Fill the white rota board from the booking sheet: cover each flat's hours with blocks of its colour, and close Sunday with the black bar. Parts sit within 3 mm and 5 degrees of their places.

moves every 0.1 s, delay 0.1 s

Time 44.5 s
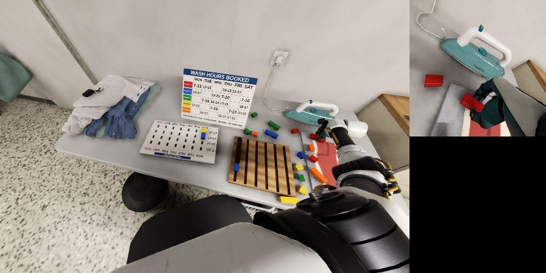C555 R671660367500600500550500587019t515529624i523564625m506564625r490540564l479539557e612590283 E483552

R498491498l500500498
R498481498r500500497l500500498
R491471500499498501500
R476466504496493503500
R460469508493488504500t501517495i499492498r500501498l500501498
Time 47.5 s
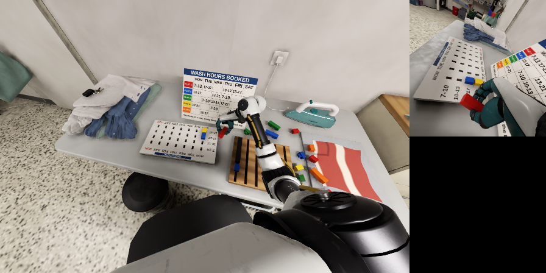C555 R530647364493598483411501546019t515529624i524563625m506563625r490542556l478542551e570621288 E483552

R453498478509484504500
R459500480508486504500
R466504483507488504500
R474509486506490503500
R483513490504494502500
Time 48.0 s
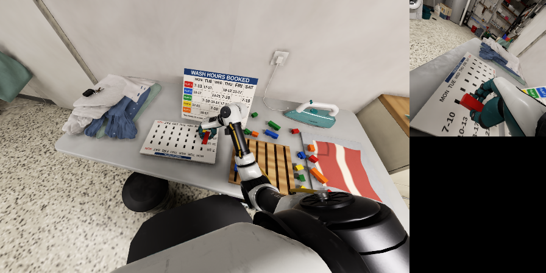C555 R508648355488599495403490521019t515529624i524563625m506563625r490542556l478542551e552627282 E483552

R491514495502497501500
R497511497
R500505499
hold
hold
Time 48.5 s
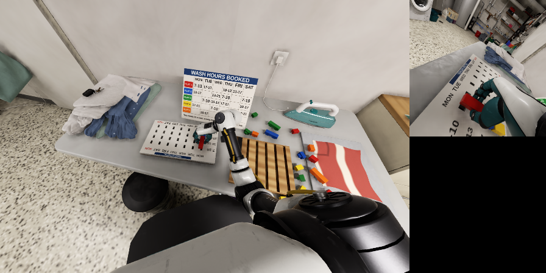C555 R503654352487599498402487514019t515529624i524563625m506563625r490542556l478542551e548629278 E483552

R499498499
hold
hold
R500499499
R501499499
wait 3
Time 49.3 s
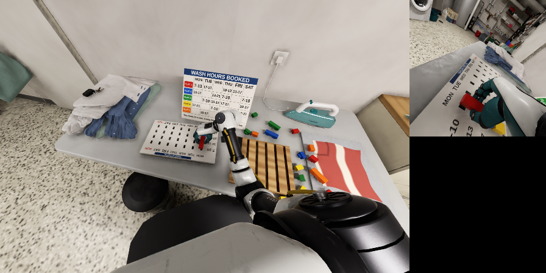C555 R504654353487599498402487514019t515529624i524563625m506563625r490542556l478542551e549629278 E483552

hold
R499501499
R500503499501500500500
R500505499501500501500
R500505499
R500505498500500501500
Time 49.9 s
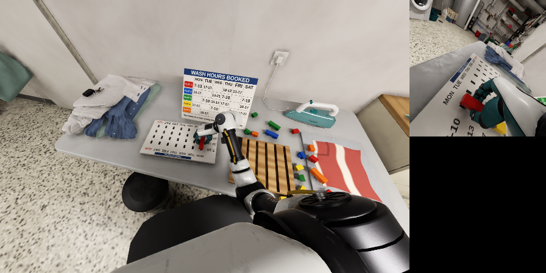C555 R504656353486599498402486514019t515529624i524563625m506563625r490542556l478542551e549629278 E483552

R500503499
R500502500501500500500
R501501500502501498500
R501500499503501496500
R499500499502501492500
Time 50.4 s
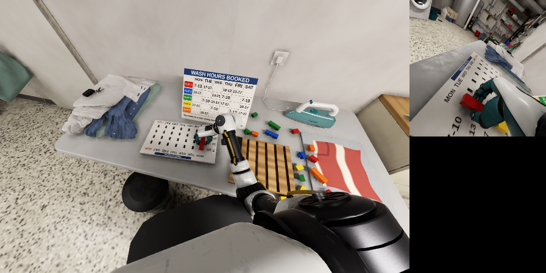C555 R504658353487599500402487515019t515529624i524563625m506563625r490542556l478542551e550629277 E483552

R497501499501500490500
R495502499499500491500t501516495i498491497r500501499
R496504499499499494500
R498504500499499497500
R499504500
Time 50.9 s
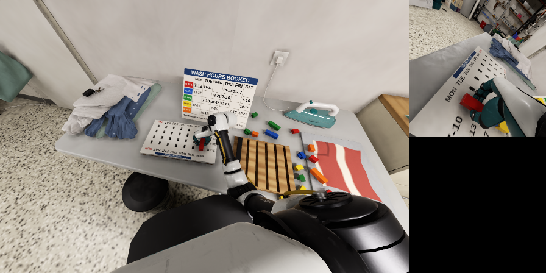C555 R504659353499600500401499514019t514529624i523563625m506563625r490543556l478542551e542629277 E483552

hold
hold
R499499500
hold
hold
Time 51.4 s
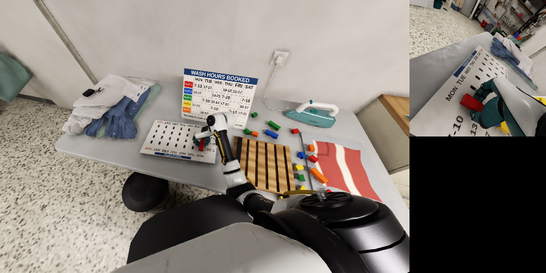C555 R504660353499600500401499514019t515529624i523563625m506563625r490543556l478542551e541629277 E483552

Rt501511497i499494498m500495498
R500498500t500503500i500499500m500499500
R500497500t500499500i500502500m500502500
R500495500t500497500i500504500m500504500
R500487499t500494500i500506500m500507500r500499501l500500501
R502477499500502500500t500494500i500506500m500507500r500498504l501498503
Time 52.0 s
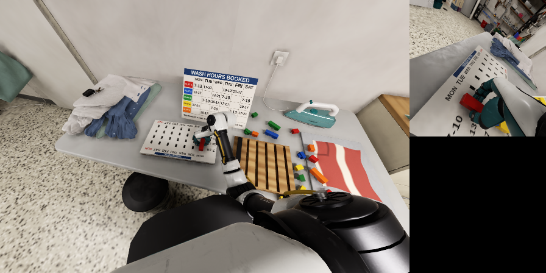C555 R504659353499600500401499514025t515527624i523566625m506566625r490543556l478542551e541629277 E483552

R511471501500508500500t500496500m500504500l501497504
R521472503500514500500t500499500r500499507l500499504
R528479503500518500500r500499505l500499502
R530487503500520500500r500500504l500500502
R529493504500520500500i501500500r500500502
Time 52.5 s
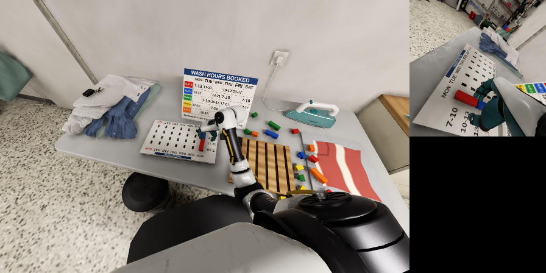C555 R512648355499600500406499533034t515522625i523571625m506572626r490540563l478540556e548629277 E483552

R529496504500520500500r500500502l500500503
R529497504500520500500l500500502
R530499504500520499500
R530499504500520499500l501500501
R529499504500520500500
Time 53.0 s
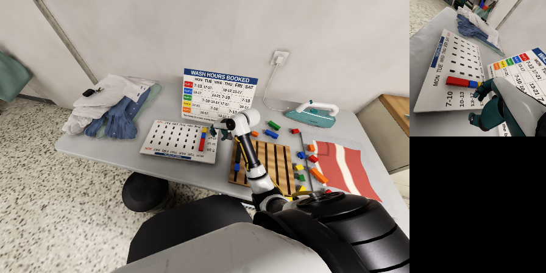C555 R526647357500600500420499560034t515522625i524571625m506572626r490540566l478539558e563629273 E483552

R529499505500520500500
R529500504500520500500
R530500504500520499500
R530499504500520499500
R529499504500520499500
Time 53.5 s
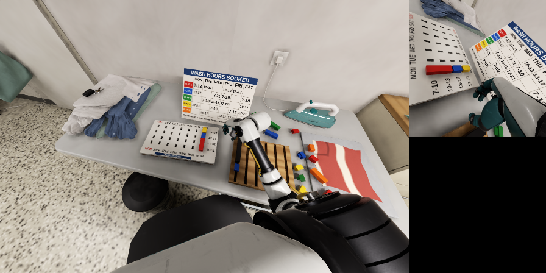C555 R541648360500600500446500584034t515522625i524571625m506572626r490540566l479539559e576627269 E483552

R529499505501520500500
R530500504500520500500
R530499505500520500500
R529499504500520499500
R529499505500520499500
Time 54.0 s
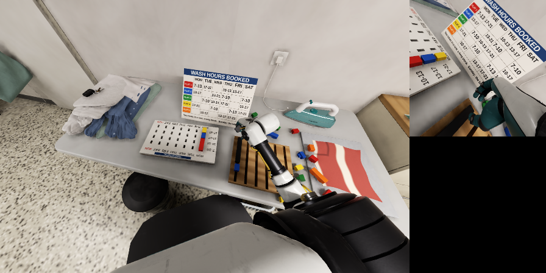C555 R557648363499600500481500598034t515522625i524571625m506572626r490540566l479539559e587623266 E483552

R529500504500520499500
R530500504500520499500
R530499504500520499500
R529499505500520500500
R529499505500520500500
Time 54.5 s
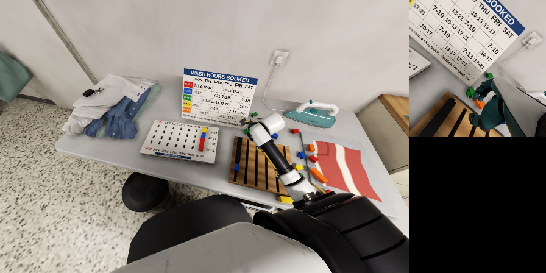C555 R571648365500600500512500599034t515522625i524571625m506572626r490540566l479539559e593619266 E483552

R529499505500520500500
R529499504500519499500
R528499504500519499500
R524499503500516499500
R518499503500512500500
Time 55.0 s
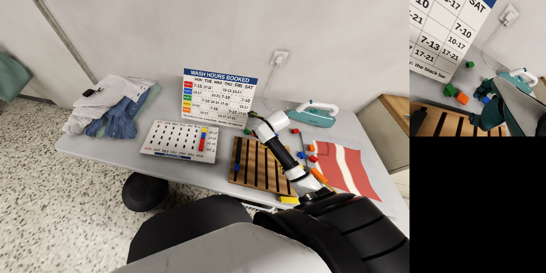C555 R587649368500600500547500588034t515522625i524571625m506572626r490540566l479539559e597615269 E483552

R509499501500507500500
hold
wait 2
R499498500
hold
R499498501
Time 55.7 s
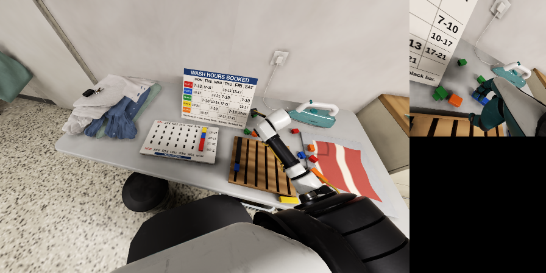C555 R590649368500600500554500584034t515522625i524571625m506572626r490540566l479539559e597615270 E483552

hold
hold
hold
hold
B500500493
B500500479
